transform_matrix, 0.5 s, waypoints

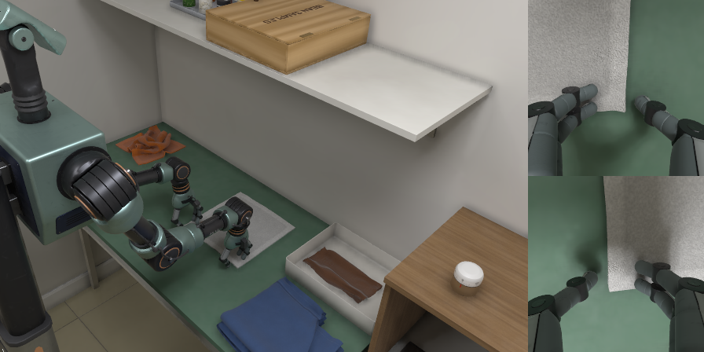R 536 -126 25, 6 12 -99, 100 -1 6, 42, tips 0 -30 145, 12 29 146, -12 29 146. L 538 124 24, 6 -12 -99, -100 0 -6, 43, tips 0 31 145, 12 -29 146, -12 -30 146. Base. Camera -298 -1027 1243, 59 56 -58, 71 -71 4
right matrix: -0.002 0.998 0.064 0.536 0.993 -0.006 0.119 -0.126 0.119 0.064 -0.991 0.025; gripper: 0.042; thumb: 0.000 -0.030 0.145; index: 0.012 0.029 0.146; middle: -0.012 0.029 0.146
left matrix: -0.004 -0.998 0.063 0.538 -0.993 -0.004 -0.117 0.124 0.117 -0.063 -0.991 0.024; gripper: 0.043; thumb: 0.000 0.031 0.145; index: 0.012 -0.029 0.146; middle: -0.012 -0.030 0.146
base: 0.000 0.000 0.000

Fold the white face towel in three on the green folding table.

right matrix: -0.002 0.998 0.064 0.536 0.993 -0.005 0.119 -0.126 0.119 0.064 -0.991 0.019; middle: -0.012 0.030 0.146
left matrix: -0.004 -0.998 0.063 0.538 -0.993 -0.003 -0.117 0.124 0.117 -0.063 -0.991 0.018; thumb: 0.000 0.030 0.145; index: 0.012 -0.029 0.147
